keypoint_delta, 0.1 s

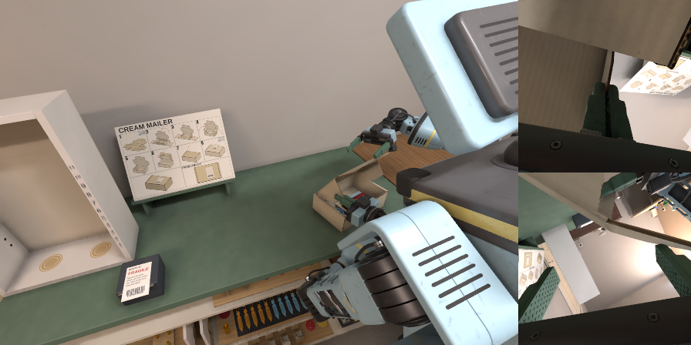R 343 506 801, -76 29 -57, 53 -22 -82, 108. L 238 617 685, -60 3 80, -80 5 -60, 2. Base. Camera 753, -5 58 81, 100 8 0

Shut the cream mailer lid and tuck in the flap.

R503525495502507499505492495 L500499501502501501495502496 B500500500
